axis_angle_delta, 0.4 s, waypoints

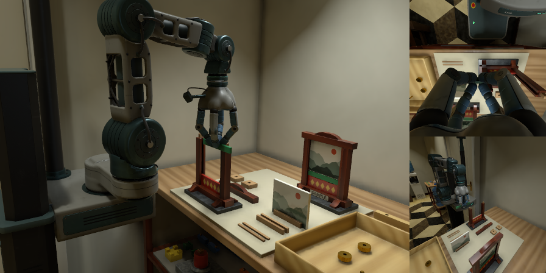R 341 -113 248, 1 -1 -100, 71 71 0, 12, tips 0 -16 156, 15 0 156, 0 15 156, -15 0 156. Camera -208 -904 482, 53 82 -22, 84 -54 1

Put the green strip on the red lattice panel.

position: 5.7 10.7 1.3; rotation: 0.55 0.83 0.05 0.4; gripper: 0.0; thumb: 0.0 0.9 -0.5; index: -1.6 0.0 -0.9; middle: 0.0 -1.6 -0.9; ring: 1.4 0.0 -0.8
